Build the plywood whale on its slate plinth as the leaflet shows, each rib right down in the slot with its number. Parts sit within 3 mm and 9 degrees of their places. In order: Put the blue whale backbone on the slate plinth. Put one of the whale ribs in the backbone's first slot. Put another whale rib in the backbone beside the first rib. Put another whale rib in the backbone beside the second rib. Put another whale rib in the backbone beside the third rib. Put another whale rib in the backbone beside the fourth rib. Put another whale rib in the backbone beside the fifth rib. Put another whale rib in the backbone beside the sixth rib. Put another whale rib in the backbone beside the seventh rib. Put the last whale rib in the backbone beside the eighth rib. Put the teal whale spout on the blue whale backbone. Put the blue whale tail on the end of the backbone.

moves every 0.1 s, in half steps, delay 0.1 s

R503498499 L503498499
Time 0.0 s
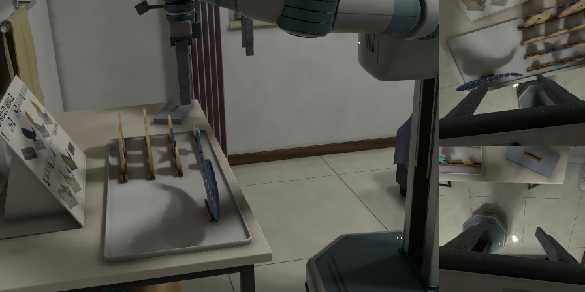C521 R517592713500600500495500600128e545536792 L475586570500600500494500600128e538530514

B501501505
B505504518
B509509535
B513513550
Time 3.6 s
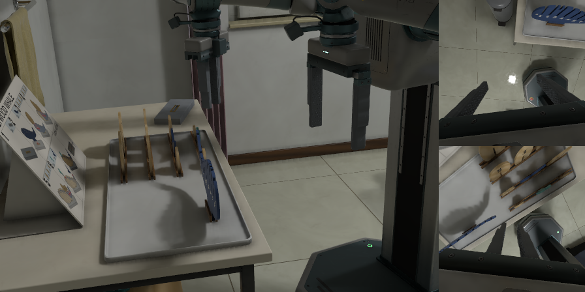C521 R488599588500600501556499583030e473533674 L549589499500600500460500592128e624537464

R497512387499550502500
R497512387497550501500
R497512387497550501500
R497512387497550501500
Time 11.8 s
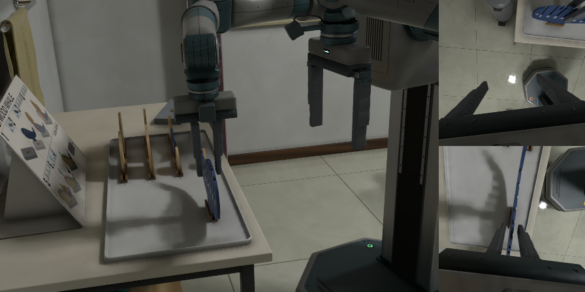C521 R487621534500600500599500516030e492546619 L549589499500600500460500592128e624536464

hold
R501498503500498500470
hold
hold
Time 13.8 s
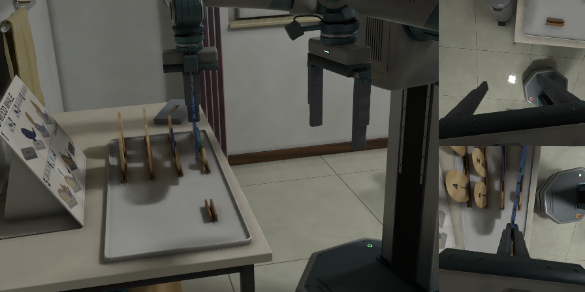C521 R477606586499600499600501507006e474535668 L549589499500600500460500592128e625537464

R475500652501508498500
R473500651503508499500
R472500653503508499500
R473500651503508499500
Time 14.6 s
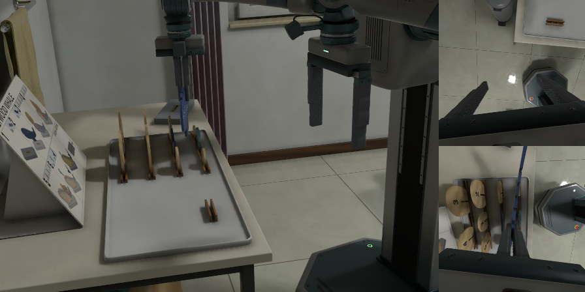C521 R467606636500600500600500498006e480537720 L549589499500600500460500592128e625536464

R474500650503506499500
R474498650503508499500
R474498650503508499500
R474498650500508500500
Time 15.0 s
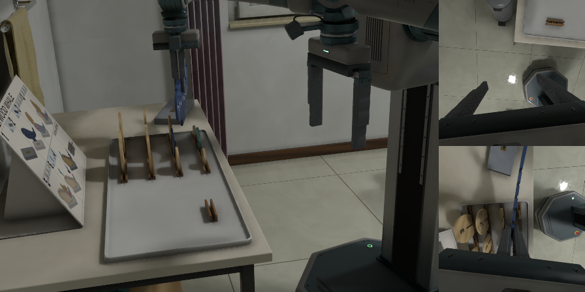C521 R464607656500600500600500495006e488538735 L549589499500600500460500592128e625537464

R474500650500508500500e575514600
R474500650500508500500e576512591
R474500650502508501500e575510581
R475500648502508501500e575510574
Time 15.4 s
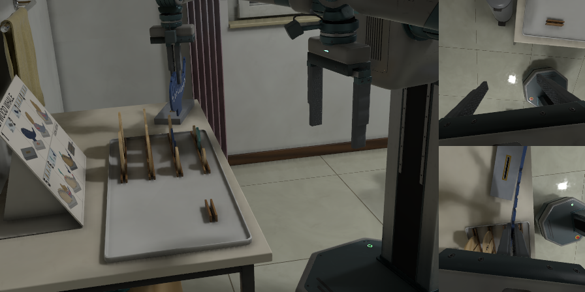C521 R459607680500600500600500491006e500541752 L549588499500600500460500592128e625536464

R475498648502508501500
R475500648502508501500
R475504648502508501500
R478514631
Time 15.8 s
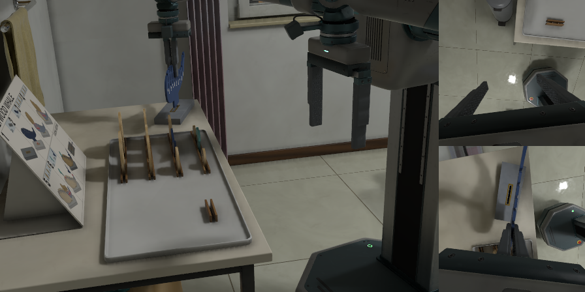C521 R455607703500600500599500487006e512543764 L549589499500600500460500592128e625537464

R483528604502506501500
R491534571
R494528541
R498516522
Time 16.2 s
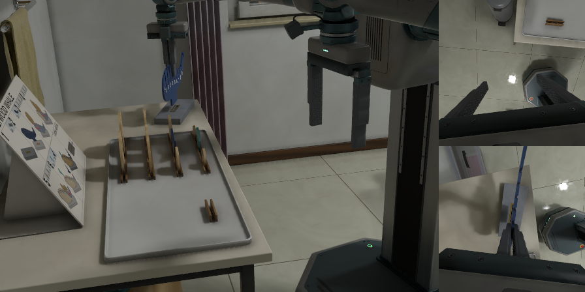C521 R452611719500600500599500484006e519545770 L549589500500600500460500592128e625537464

hold
hold
hold
hold
hold
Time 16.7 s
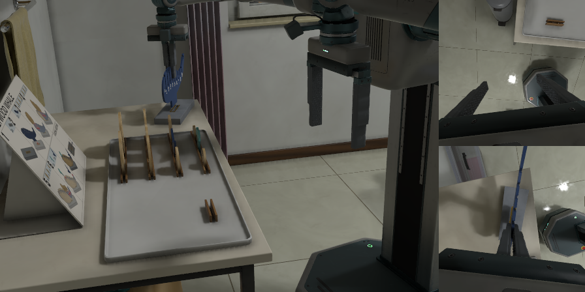C521 R452613721500600501599500483006e521546771 L549589500500600500460500592128e624537464

R501498498
R502498497
R503498495
hold
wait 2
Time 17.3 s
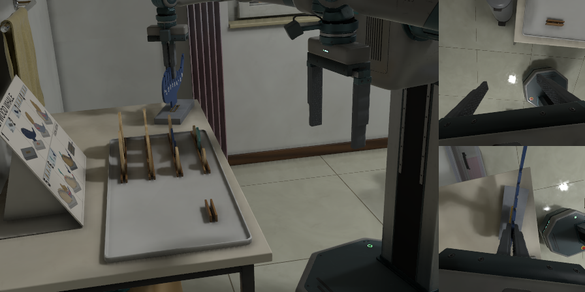C521 R452613720500600501599500483006e520546770 L549589500500600500460500592128e624537464

hold
R502506501
R503518502498500499500
R503526502
R503528502
R502526501
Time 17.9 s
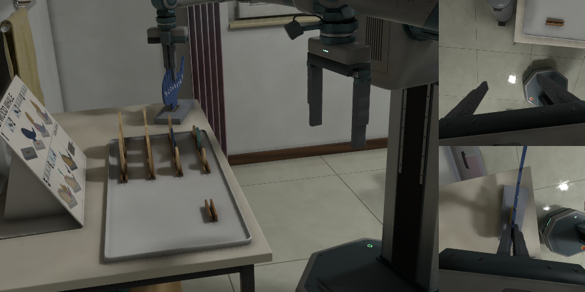C521 R452616721500600500599500483006e521546771 L549589500500600500460500592128e624537464

R502524501
hold
R503508499
hold
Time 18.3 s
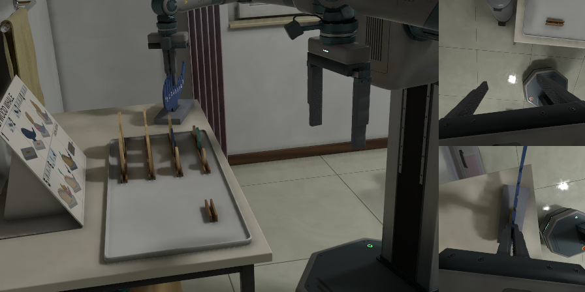C521 R452620721501600500599499483006e520547770 L549589500500600500460500592128e624537464

hold
hold
R502498501500500500511
hold
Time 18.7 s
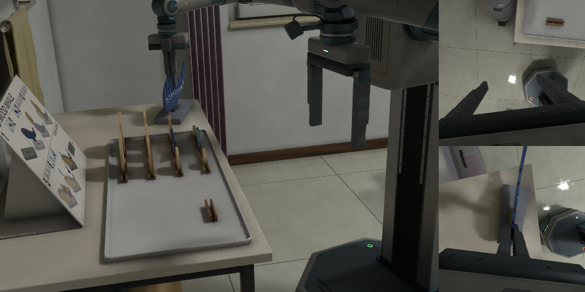C521 R452620721500600500599500483006e521547771 L549589500500600500460500592128e624537464

hold
hold
R503494499
R501468498
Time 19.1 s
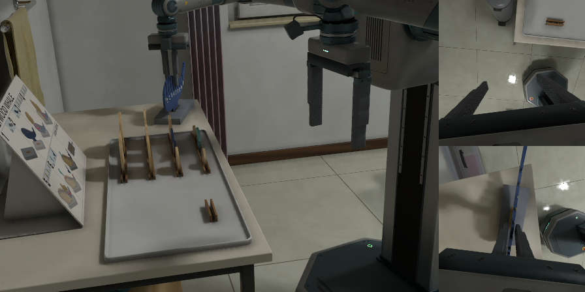C521 R452620721500600500599500483017e520547771 L549589500500600500460500592128e624537464

R500436496
R499402486500498500500
R498386468500496500500
R492408430500492500500e455474466
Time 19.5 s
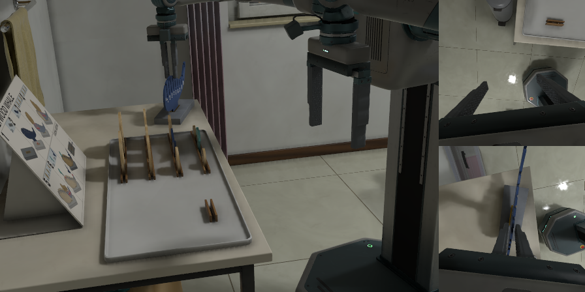C521 R452611720500600500599500484017e520546770 L549589500500600500460500592128e624537464

R489444393500490500500e433472449
R486480366500486500500e417474432
R485502352500486500513e411480422
R486514347500484500500e411482415
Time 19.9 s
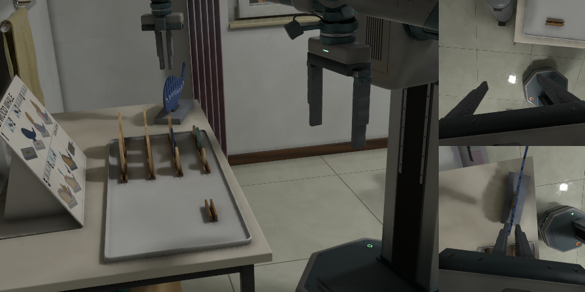C521 R449602704500600500599500489017e512542764 L549589499500600500460500592128e624536464

R486518347500484500500e412486409
R486518347500484500500
R486520347500486500500
R486522347499486502500
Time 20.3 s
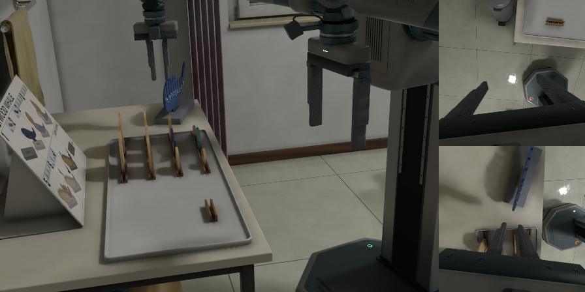C521 R447605680501600501600499498030e498540750 L549589499500600500460500592128e624537464

R486522347497484501500
R484520346497484501500
R484520346497484501500
R484520346499484502500e441500368
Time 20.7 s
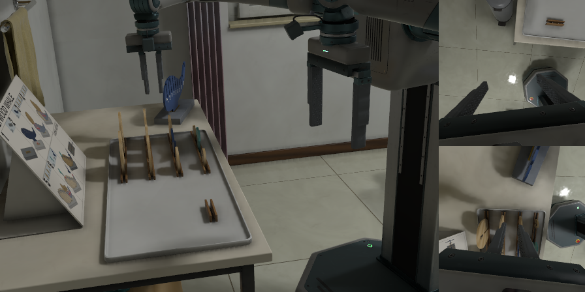C521 R444608656501600500600499506030e486540732 L549589499500600500460500592128e624537464

R485522352499484502500
R488526375499488502500
R491530404499490502500
R494526439
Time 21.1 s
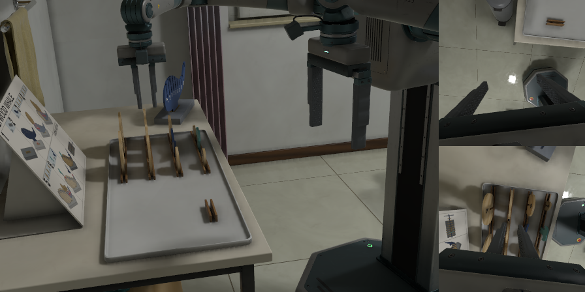C521 R441612633501600501599499514030e477540712 L549589499500600500460500592128e625537464

R497518466
R499510483
hold
R501500498
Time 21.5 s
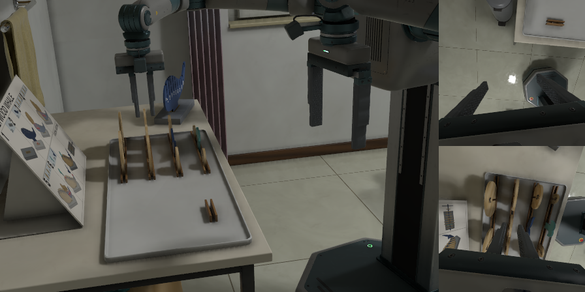C521 R441616627500600500599500516030e475542705 L549589499500600500460500592128e625537464

hold
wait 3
R501498505
hold
hold
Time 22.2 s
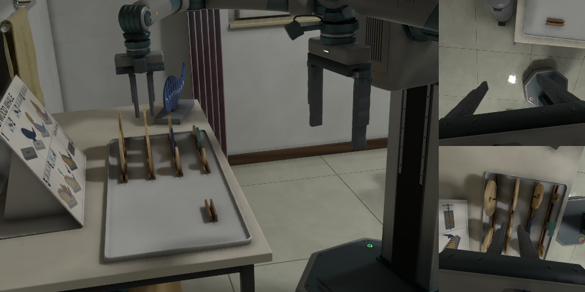C521 R441616627500600500599500516030e475542704 L549589499500600500460500592128e625537464

hold
hold
R500512500
R500528500
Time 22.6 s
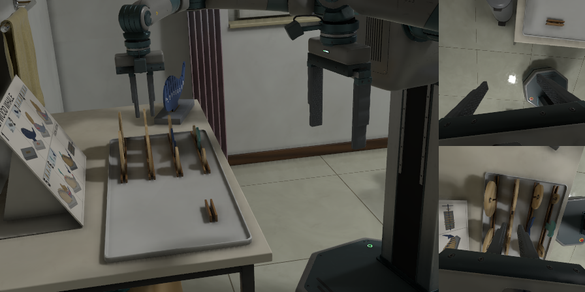C521 R441616627500600500599500516030e475542705 L549589499500600500460500592128e625537464

R500548500
R500558500
R501554503
R501540503
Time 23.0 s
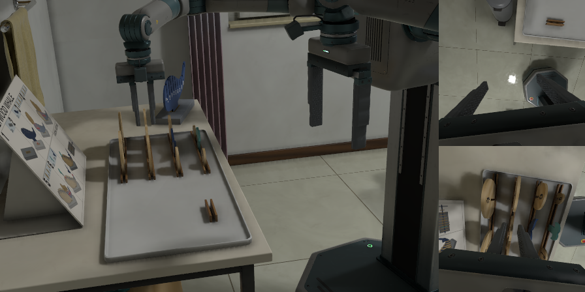C521 R440623627500600500599500516030e475545704 L549589499500600500460500592128e625537464

R502526501
R502514501
hold
R502502501
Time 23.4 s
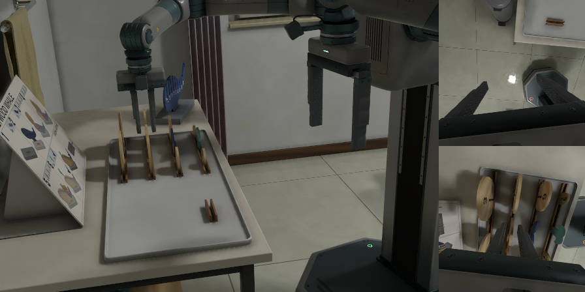C521 R440627627500600500599500516030e475548704 L549589499500600500460500592128e625537464

hold
R502500501500498500470
hold
hold
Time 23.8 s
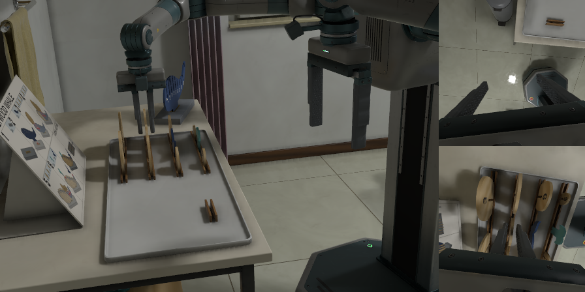C521 R440628627500600500599500517005e475548704 L549589499500600500460500592128e625537464

hold
R501484503
R501458503
R501422505
R501390510500496500500
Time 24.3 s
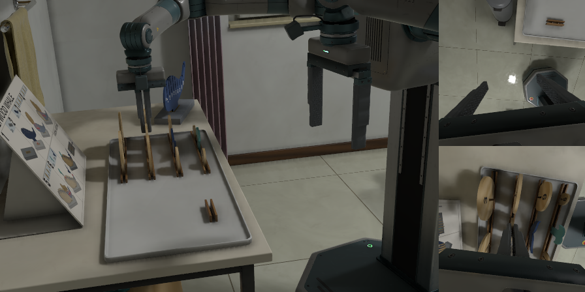C521 R440625627500600500599500517005e475546704 L549589499500600500460500592128e625537464

R503372527500488500500e508436521
R503370553500476500500
R505386577500464500500
R507408595501456498500
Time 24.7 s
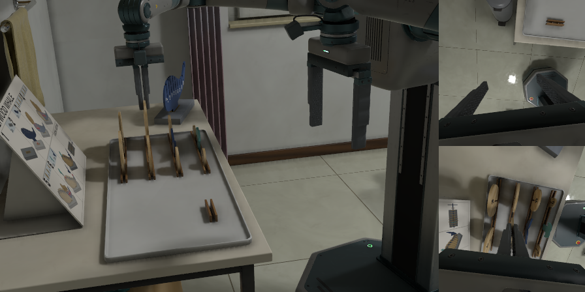C521 R440608630500600500598500522005e476538708 L549589499500600500460500592128e625536464

R506432604501450498500
R507448606501448498500
R506462608501448498500
R508472609500448500500
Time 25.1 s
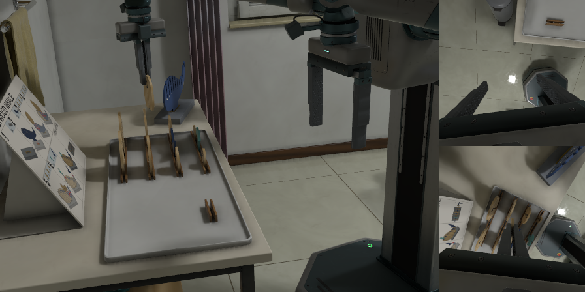C521 R441596645500600500589500546005e481534721 L549589499500600500460500592128e625536464

R507478611500448500500
R507480611500448500500
R507480611501448498500
R506482608501448498500e544502568
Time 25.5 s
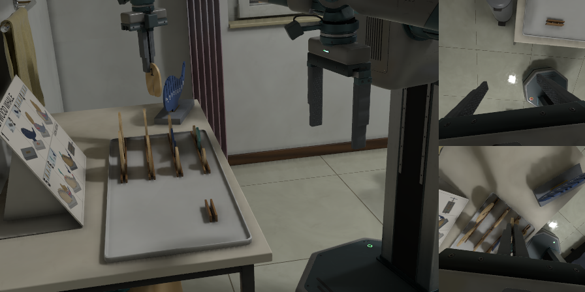C521 R442592662500600500572501569005e487535734 L549589499500600500460500592128e625536464

R506482608501446498500e546502567
R507482606500446500500e545502561
R508482609500448500500
R508482609500448500500
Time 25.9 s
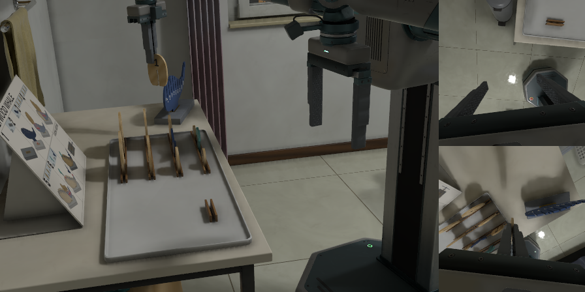C521 R442589679500600500549500587005e495535745 L549589499500600500460500592128e625537464

R507488599500452500500
R507500583502460501500
R506508561502470501500
R504508537502482501500
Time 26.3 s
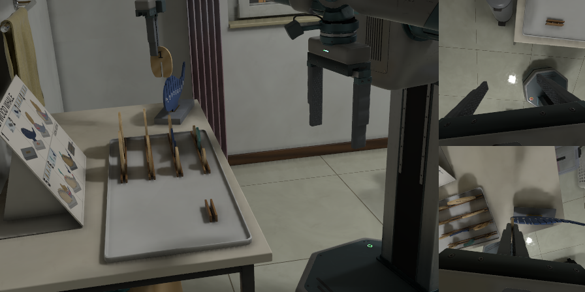C521 R443587695500600499525501597005e502537754 L549589500500600500460500592128e625537464

R501506522500490500500
hold
R502500504
hold
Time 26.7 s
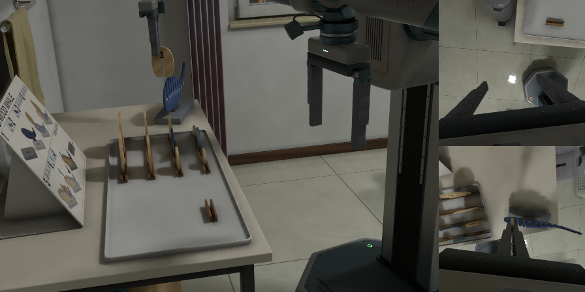C521 R443589700500600500517500599005e504538757 L549589499500600500460500592128e625537464

hold
hold
hold
R503496499
R504496498
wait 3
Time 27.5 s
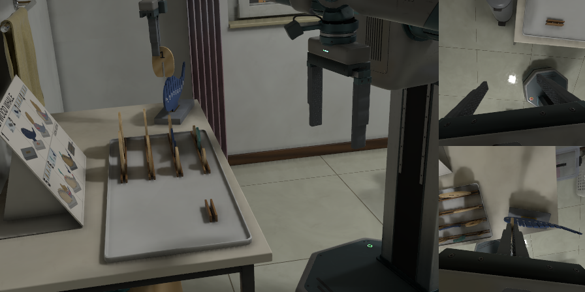C521 R444589700500600500516500599005e504538757 L549589499500600500460500592128e624537464

hold
R502514501502500501500
R503530499
R503538499
R502538501
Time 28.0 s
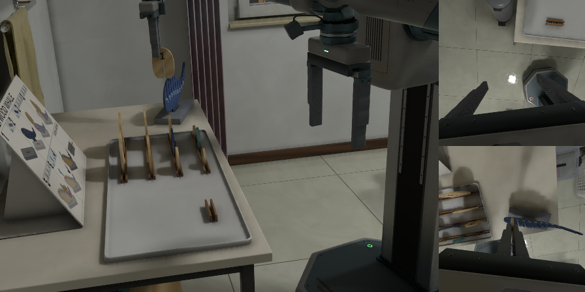C521 R444591700500600500516500599005e504539757 L549589499500600500460500592128e625537464

R502544501
R502552501
R502560501
R503562499
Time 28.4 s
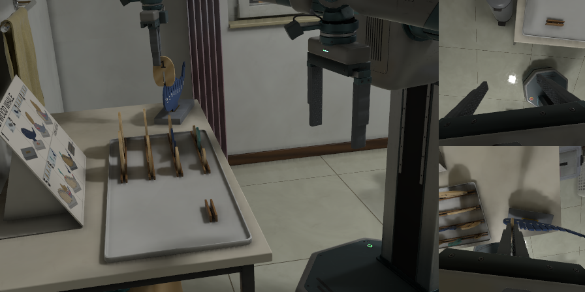C521 R443598700500600500516500599005e505541758 L549589499500600500460500592128e625537464

R503556499
R503552499e500508500
R502556501
R502564501
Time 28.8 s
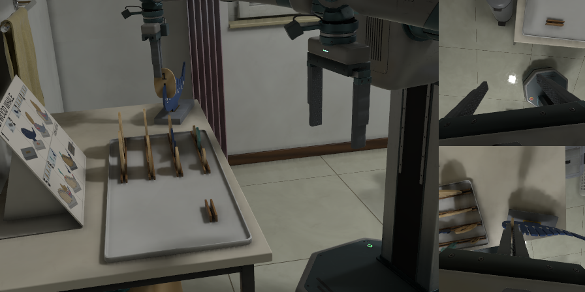C521 R444607700500600500516500599005e505544758 L549589499500600500460500592128e625537464

R503562502
R502550501
R503530499
hold
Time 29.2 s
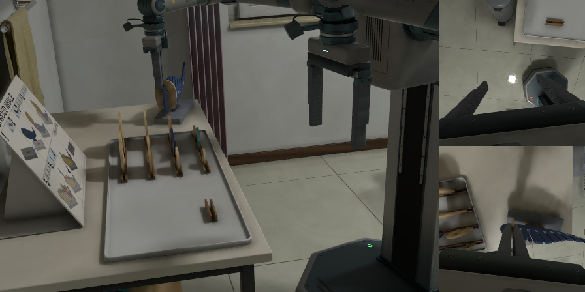C521 R444617700500600500516500599005e505546758 L549589499500600500460500592128e625537464

R503504499
hold
hold
hold
hold
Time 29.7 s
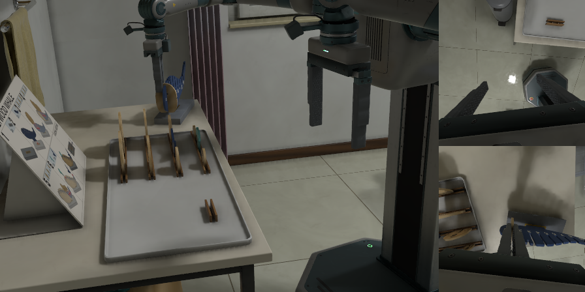C521 R444619700500600500516500599005e505546758 L549589499500600500460500592128e625537464

R502500501
hold
hold
R501500503500500500511
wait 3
R501482498
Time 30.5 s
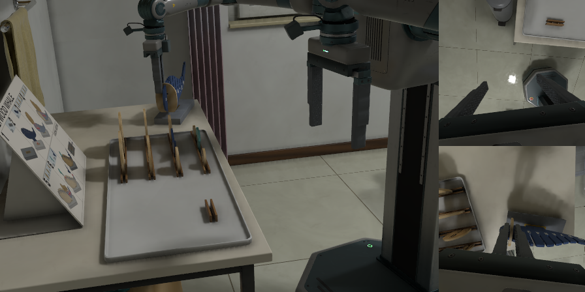C521 R443619700500600500517500599016e505546758 L549589499500600500460500592128e624537464

R501458498
R500426496500502500500
R500398488500508500500
R498398476500518500500
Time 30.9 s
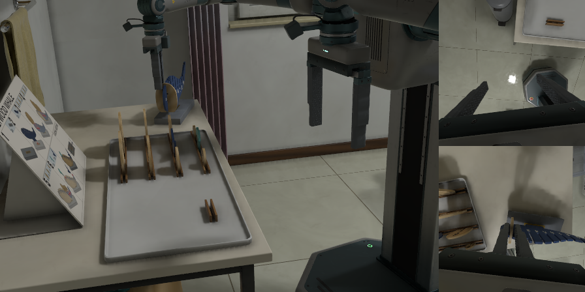C521 R443615700500600500517500599016e505545758 L549589500500600500460500592128e624537464

R497424459500530500500
R495458446500540500500e463478460
R493486438500546500500
R493502433500550500500
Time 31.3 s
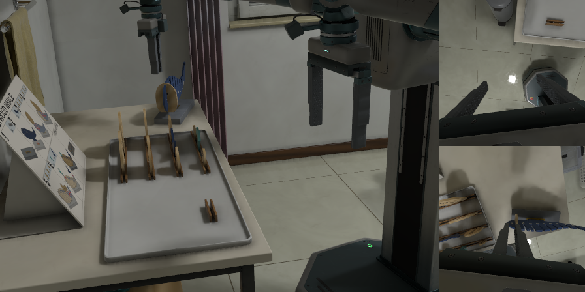C521 R443602694500600500530500595016e502541755 L549589499500600500460500592128e625537464

R493512433500550500500
R493516433500550500514
R493518433500550500500
R492520435500550500500
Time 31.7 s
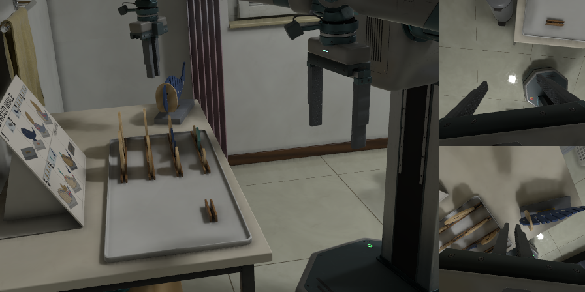C521 R441603684500600500554500584029e496540748 L549589499500600500460500592128e624537464

R492520435500550500500
R491520432499550502500
R491518432499550502500
R493518433499550502500
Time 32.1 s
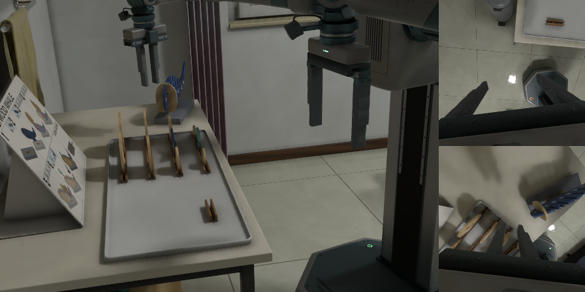C521 R439607672500600500577499563030e490541739 L549589499500600500460500592128e624537464

R493520433500550500500
R493520433500550500500e468500444
R493520433500550500500
R493516440499546502500
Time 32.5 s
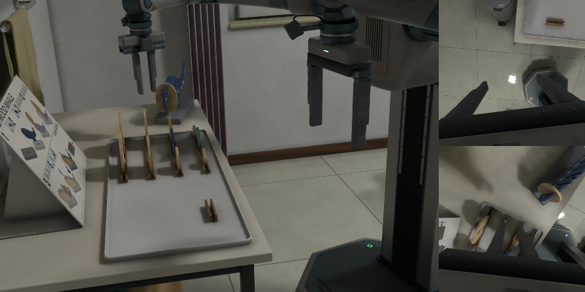C521 R438610663501600500590499543030e486542733 L549589499500600500460500592128e625537464

R496514449499540502500
R496510463499530502500
R498506476499520502500
R498504487
